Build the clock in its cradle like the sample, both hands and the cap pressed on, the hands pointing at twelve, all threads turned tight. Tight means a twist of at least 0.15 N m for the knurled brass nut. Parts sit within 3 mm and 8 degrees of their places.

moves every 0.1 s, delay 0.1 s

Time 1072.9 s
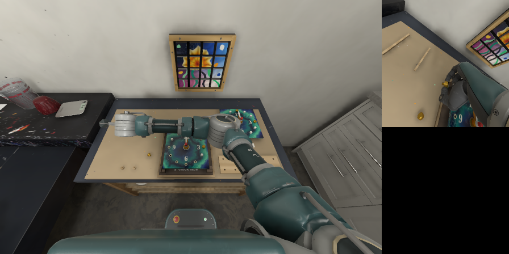C554 R442634341500600500508500600005t518533606i518560608m506545563r490543556l478542551e525590312 E500554

hold
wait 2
B496499500
B484495500
B468490500
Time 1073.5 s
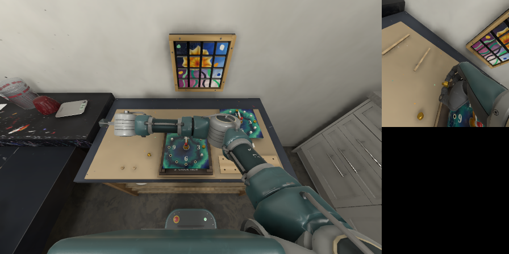C554 R442635341500600500508500600005t518533606i518560608m506545563r490543556l478542551e525590310 E500554

B455486500
B449485500
R501499498 B452486501
B464490501
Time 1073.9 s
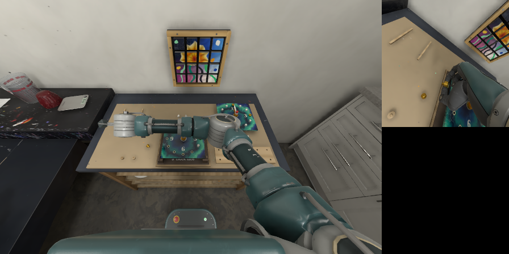C554 R442634340500600500508500600005t518533606i518560608m506545563r490543556l478542551e525590310 E500554

B482495500
hold
hold
hold
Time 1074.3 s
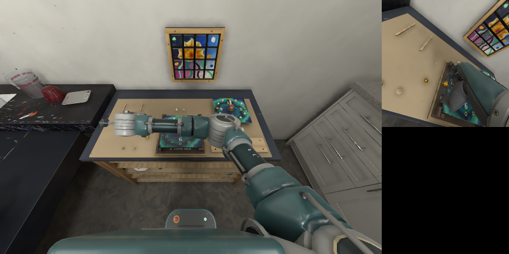C554 R442634342500600500508500600005t518533606i518560608m506545563r490543556l478542551e524590313 E500554

hold
hold
hold
hold
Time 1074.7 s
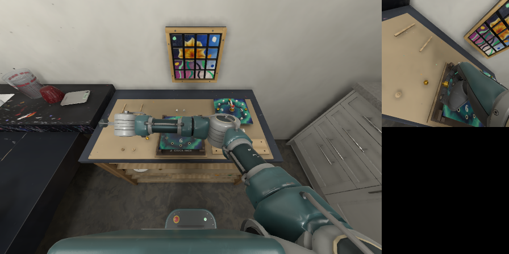C554 R442634341500600500508500600005t518533606i518560608m506545563r490543556l478542551e525590312 E500554

hold
hold
hold
R511500498501497498500
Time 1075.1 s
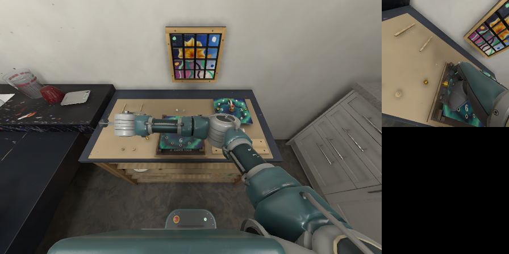C554 R442634341500600500508500600005t518533606i518560608m506545563r490543556l478542551e525590312 E500554

R522501498502493495500
R534503498504489493500
R539503497504487493500
R544503497504486492500e544492504
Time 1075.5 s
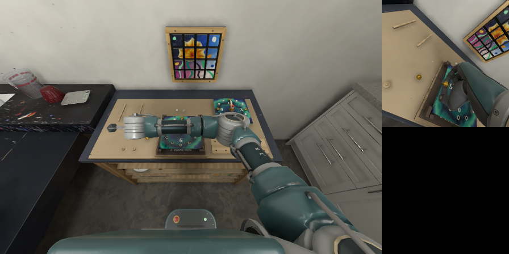C554 R455635340508600505495495600005t518533606i518560608m506545563r490543556l478542551e537589313 E500554

R546504497504485490500e546488503
R547504497505485490500e547487500
R547504496505485490500e548487497
R547504496505485490500e548486494
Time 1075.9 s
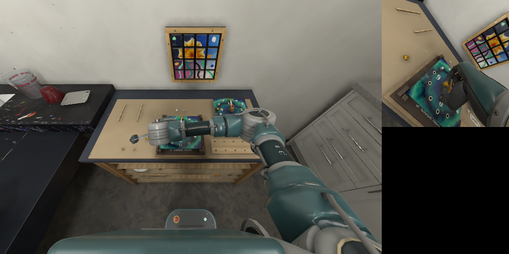C554 R474637340519597515473491596005t518533606i518560608m506545563r490543556l478542551e556584314 E500554

R547505497505485490500e549486491
R547505497504485490500e548484488
R547505496504485490500e548483485
R547504496505484490500e548482481
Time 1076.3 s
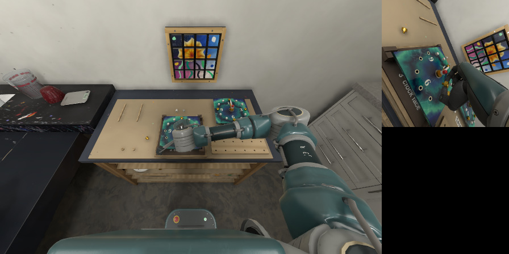C554 R492639340527593525454490588005t518533606i518560608m506545563r490543556l478542551e570580311 E500554

R548505496505484490500e548484476
R548504497504485490500e545483473
R547504497504485491500e546483468
R547504497505485491500e542483465
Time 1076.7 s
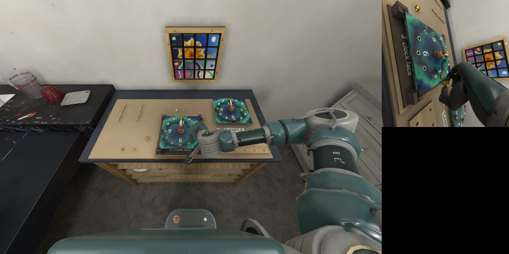C554 R512640340533587537434493575005t518533606i518560608m506545563r490543556l478542551e589573302 E500554

R547505496505485491500e541484461
R546505495505485490500e538484459
R542506494506485490500e532487460
R529508488508488489500
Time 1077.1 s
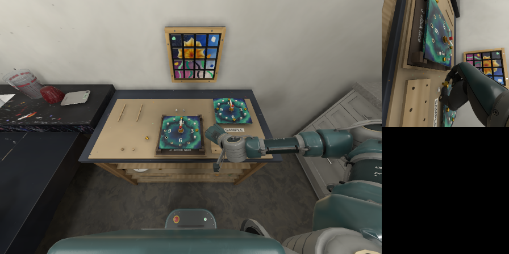C554 R531642339534579551419498558005t518533606i518560608m506545563r490543556l478542551e606567286 E500554

R515511482510491489500
R504512479512494490500
R501512480512495491500e501520491
R499513483509497493500e500522491
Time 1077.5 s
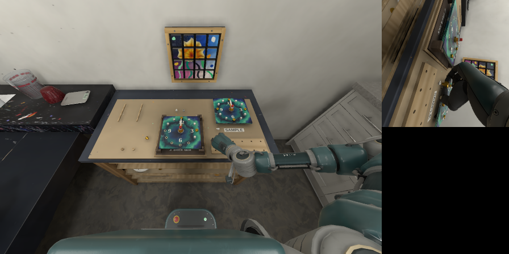C554 R538647332538563568412503547005t518533606i518560608m506545563r490543556l478542551e611571277 E500554

R499515488506498495500
R499516494503499497500
R499514498
R499508499
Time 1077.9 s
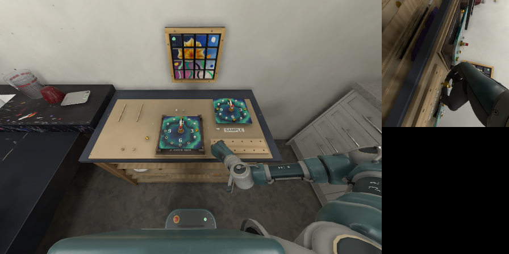C554 R538652329539558572411504545005t518533606i518560608m506545563r490543556l478542551e610576276 E500554

hold
hold
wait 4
R498499500
hold
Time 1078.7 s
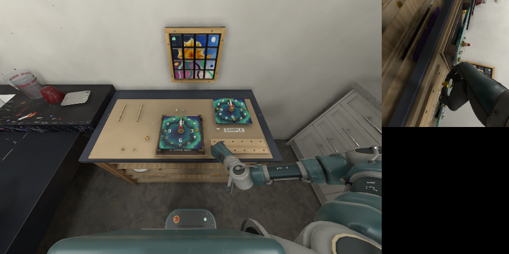C554 R538654329539558571411504545005t518533606i518560608m506545563r490543556l478542551e609578277 E500554

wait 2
R499500499
R499502499
R499504499
R499505499
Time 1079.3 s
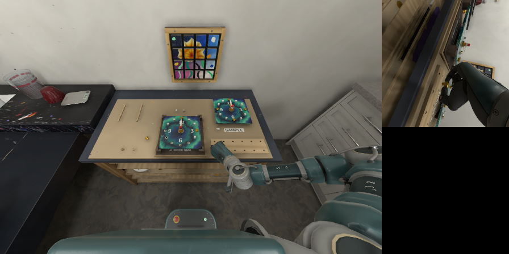C554 R538654329539558572411504546005t518533606i518560608m506545563r490543556l478542551e609578277 E500554

R499504499
R499504499
R499503499
R499503499
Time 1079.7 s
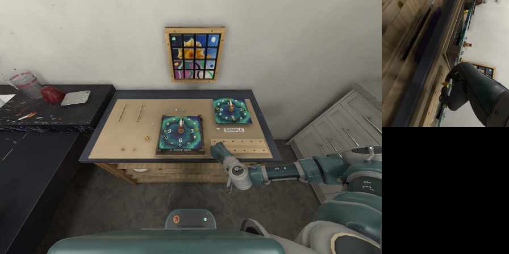C554 R538656329539558572411504545005t518533606i518560608m506545563r490543556l478542551e609579277 E500554

R499502500
R499502500t501505498
R499501499
R499501499
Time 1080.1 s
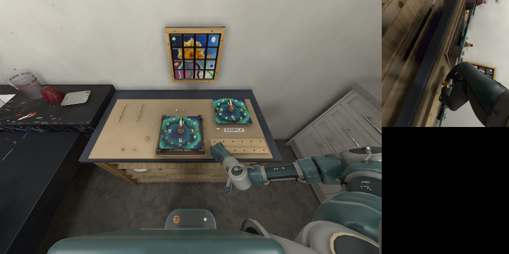C554 R538657329539558572411504545005t518532606i518560608m506545563r490543556l478542551e608580277 E500554

R499501499
R499502499
hold
R499501499
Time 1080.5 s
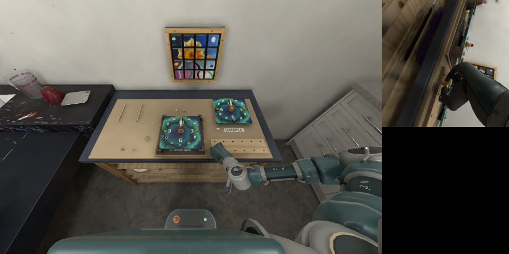C554 R537658329539558572411504545005t518532606i518560608m506545563r490543556l478542551e608580277 E500554

R499501499
R499502499
R499499499
hold
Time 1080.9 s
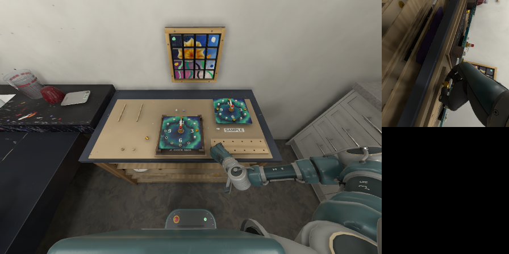C554 R538658329539558572411504546005t518533606i518560608m506545563r490543556l478542551e608580277 E500554

hold
hold
hold
hold
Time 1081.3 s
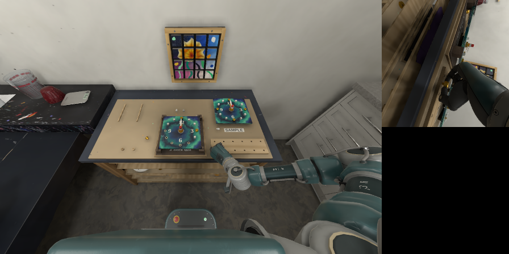C554 R537658329539558572411504545005t518532606i518560608m506545563r490543556l478542551e608580277 E500554

Rt500503499i501495498
Rt500501500i500499500
Rt500499500i500501500
Rt500498500i500501500
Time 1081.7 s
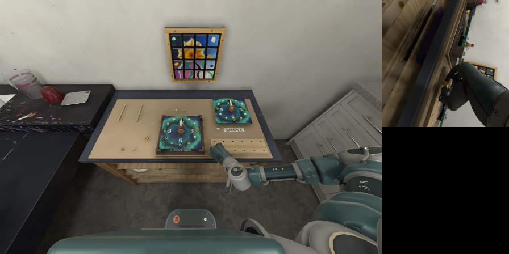C554 R537658329539558572411504545005t518532607i518561608m506545563r490543556l478542551e608580277 E500554

Rt500497500i500502499
Rt500497500i500502499
Rt499493499i499508499m500499503r500498502l500499502
Rt499494500m500499507r500499504
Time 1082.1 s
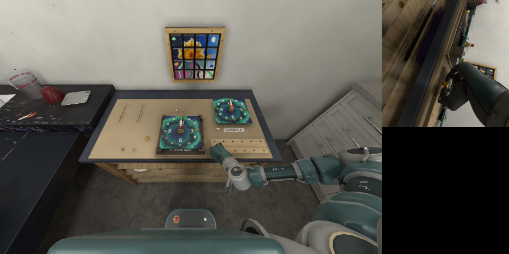C554 R537658329539558572411504545011t518528607i518564608m506545563r490543556l478542551e608580277 E500554

Rm500498507r501497505l501498505
Rm500500506r500499506l500499504
Rm500500504l500500503
Rm500501503r500501503l500500502
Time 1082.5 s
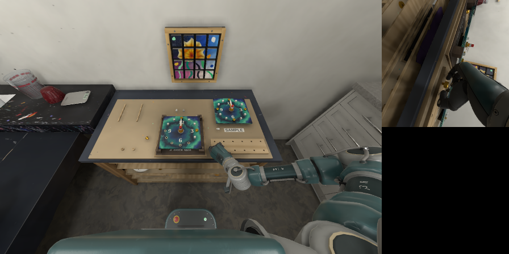C554 R537658329539558572411504545018t517523607i517570607m506543571r490540563l478540556e608580277 E500554

Rr500500502
Rm500500501r500500502l501500501
Rl501500501
hold
Rl500499501
R499499499
R499497499
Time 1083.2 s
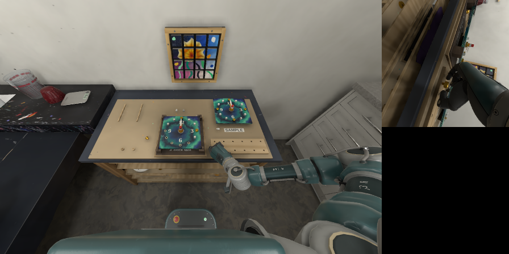C554 R537658329539558572411504545019t517523607i517570607m506543574r490540566l479539559e608580277 E500554

R499494500
R499491500
R499488499
R499486499
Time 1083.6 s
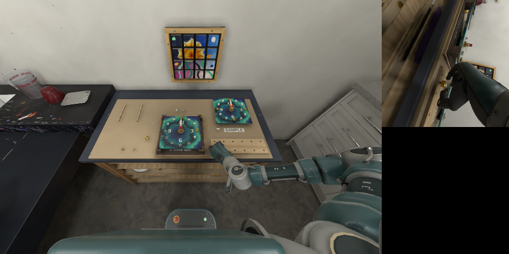C554 R537655329539558571411504546019t517523607i517570607m506543574r490540566l478539559e609579276 E500554

R499485499
R499486499
R499489499
R499492499
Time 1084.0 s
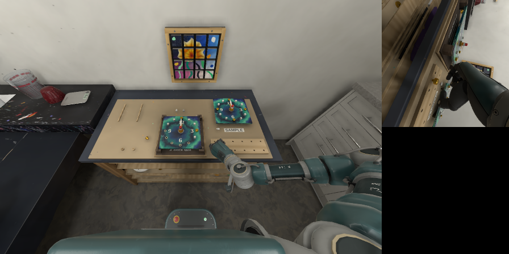C554 R537650329539558571411504546019t517523607i517570607m506543574r490540566l478539559e611576275 E500554

hold
hold
hold
R499495502499504501500
